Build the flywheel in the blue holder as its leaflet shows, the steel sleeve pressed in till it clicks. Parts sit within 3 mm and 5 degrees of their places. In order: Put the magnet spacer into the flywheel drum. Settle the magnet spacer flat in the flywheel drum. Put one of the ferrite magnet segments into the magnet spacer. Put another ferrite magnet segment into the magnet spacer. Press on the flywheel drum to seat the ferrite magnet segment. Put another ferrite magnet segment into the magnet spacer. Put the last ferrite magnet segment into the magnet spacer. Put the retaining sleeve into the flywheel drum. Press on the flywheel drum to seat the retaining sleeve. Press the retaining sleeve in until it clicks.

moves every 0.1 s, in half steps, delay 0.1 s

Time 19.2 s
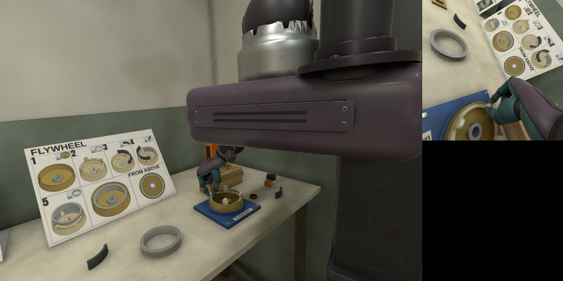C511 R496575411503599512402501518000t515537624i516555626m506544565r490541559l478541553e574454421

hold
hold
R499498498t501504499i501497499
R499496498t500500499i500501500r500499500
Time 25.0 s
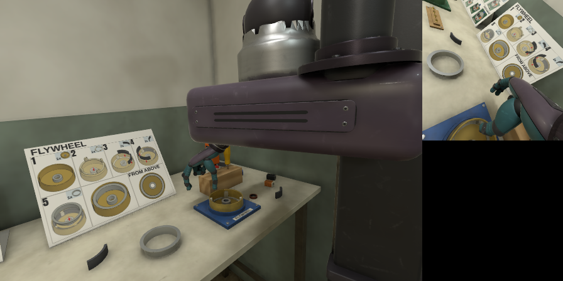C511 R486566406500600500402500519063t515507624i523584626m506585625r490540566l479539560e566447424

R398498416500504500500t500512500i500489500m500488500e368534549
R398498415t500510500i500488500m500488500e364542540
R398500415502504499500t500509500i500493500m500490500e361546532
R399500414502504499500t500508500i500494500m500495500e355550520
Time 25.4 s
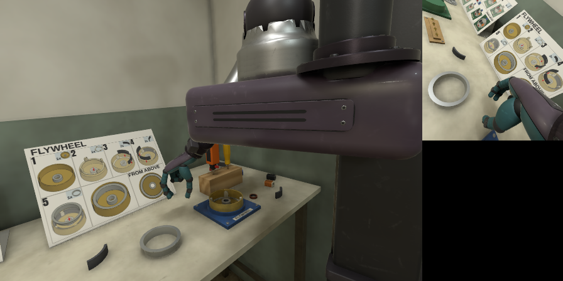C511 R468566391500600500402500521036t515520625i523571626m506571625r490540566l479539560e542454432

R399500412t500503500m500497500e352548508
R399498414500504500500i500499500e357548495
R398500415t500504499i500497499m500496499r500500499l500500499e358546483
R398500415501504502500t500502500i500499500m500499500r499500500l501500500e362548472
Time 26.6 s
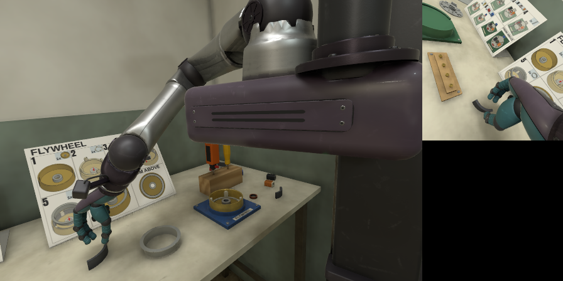C511 R428574358500600500403500526028t515526624i523568625m506568625r490540566l478539560e489476421

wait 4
R503498501
hold
hold
R501514502t500505500i500496500m500495500
R499532503501498502500
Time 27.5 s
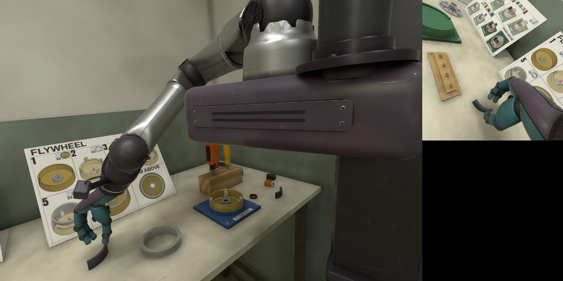C511 R428574358500600500403500526026t515527624i523567625m506567625r490540566l478539560e490476421

R499546503t500505500i500496500m500495500
R501546502t500504500i500496500m500495500e499534494
R502536499t500504500i500496500m500495500e502532495
R503524501500500500500t500504500i500496500m500495500e503522497
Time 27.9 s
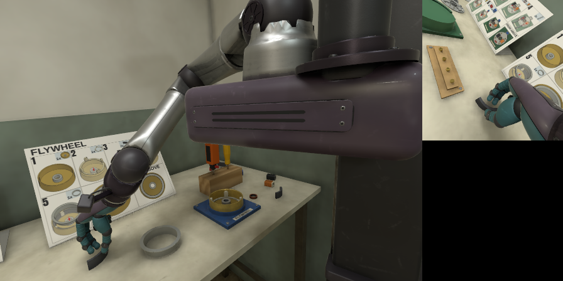C511 R427582359500600500403499525013t515533624i523562625m506560625r490540566l478539560e489482420

Rt500504500i500496500m500495500
Rt500504500i500496500m500495500
R502500499t500504500i500496500m500495500
R502496499t499500500i500495500m500500499
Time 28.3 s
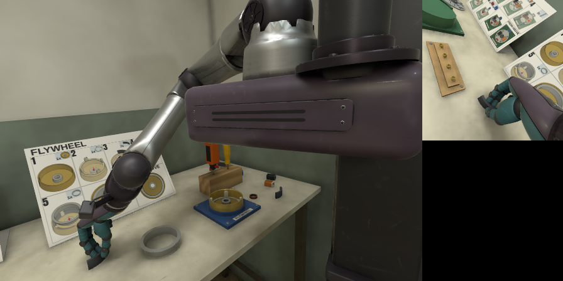C511 R428584359500600500403500525006t515536625i524557625m506555626r490540566l478539560e489483420

R502482499t500502499i500499500m500498499
R504462500500498500500t501507497i499498499m500497498r500500499l500500499
R514434507500492500500t502513496i499498498m500494498r500500497l501500497e515440519
R530416517500482500500t501513496i499496498e536414530
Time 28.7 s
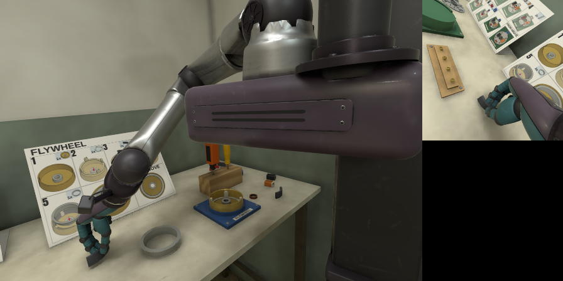C511 R428578359500600500403500523004t515537624i523557625m506555625r490540565l479539559e490478421

R558420535500476500500t501511497i499495498r500500497l501501497e566406540
R582438551500472500500i499494498m499494497r500500497l501500497e595406545
R601464562500470500500r500500497l501500498e618422543
R608482568500470500500r500500497l500500498e630434535
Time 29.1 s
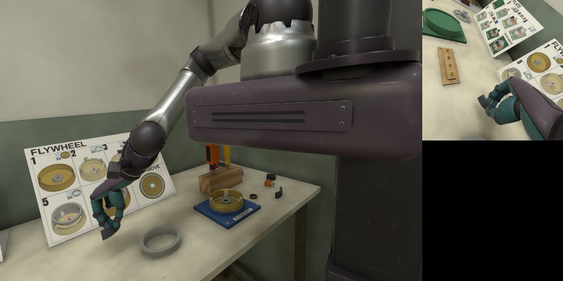C511 R440567367499600501400499508003t515538624i523557625m506555625r490540561l479539555e504463428

R610494569499470498500e637444526
R610498569499470498500r500501497l500500498e636444515
R610498569499470498500
R610500569500470500500l500501498
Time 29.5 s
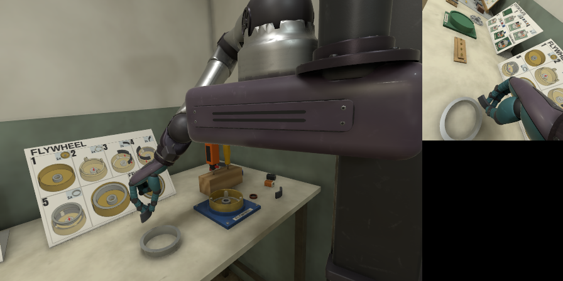C511 R459566379500600501401500489003t515538624i523557625m506555625r490540558l479539553e529453432

R610500569500468500500
R610500569500468500500r499501499
R610500569499470498500
R609500567499470498500t500511496r500501499l500501499
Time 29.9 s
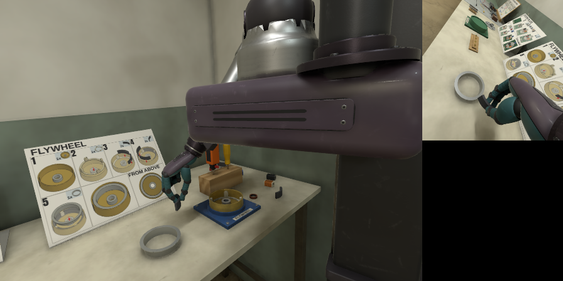C511 R478566392499600501404500470003t515538624i523557625m506555625r490541557l478541552e553446428

R609500567499470498500
R609500567500470500500e602488454
R609500567500470500500r499501499e587490454
R608500568500470500500e573494458
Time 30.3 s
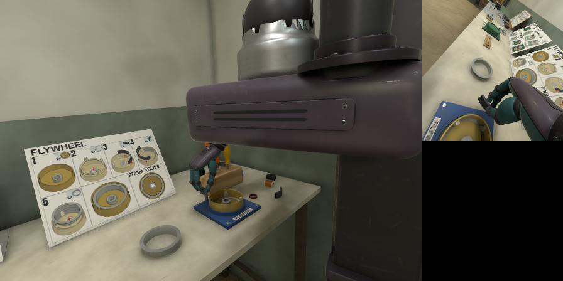C511 R497566404499600501411500453003t515538624i523557625m506555625r490542556l478541551e572443420

R606502568499470498500e560500464
R602506566499470498500e549508471
R583516552499474498500e530516484
R558520535499482498500
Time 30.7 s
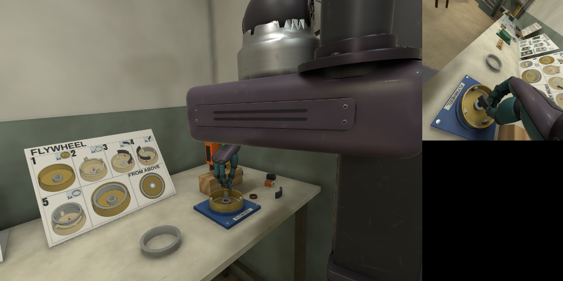C511 R515567416499600500421500438003t515538624i523557625m506555625r489542556l478542551e582445415

R528516518499490498500
R510508507
hold
hold
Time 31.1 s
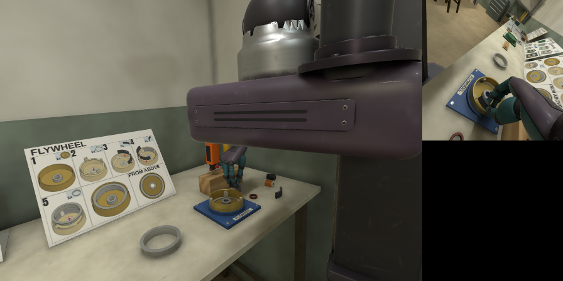C511 R519570418500600500424500435003t515538624i523557625m506555625r489542556l478542551e582447415

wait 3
R498500495
hold
hold
R499498498
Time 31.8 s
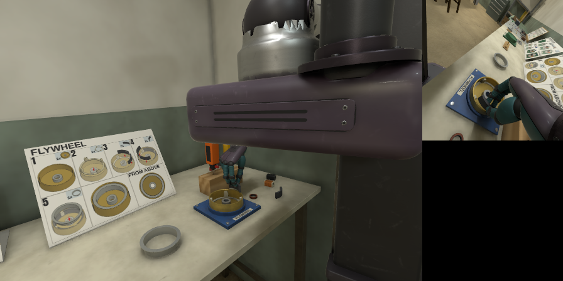C511 R519570418500600500424500435003t515538624i523557625m506555625r489542556l478542551e582446415

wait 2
R499500498501498502500
R499502498500494504500
R499504498500490504500
R499504498500488504500
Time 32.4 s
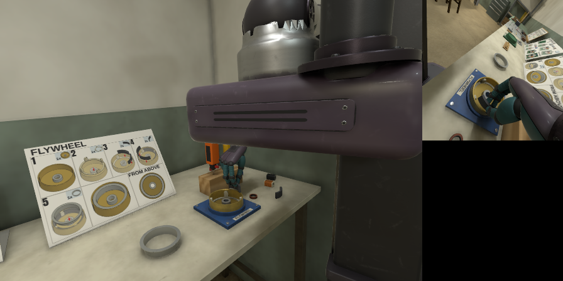C511 R519570418499600500425499434003t515538624i523557625m506555625r489542556l478542551e583448415

R498504501500488504500
R497504499498488505500
R497504499
R499506498499494503500
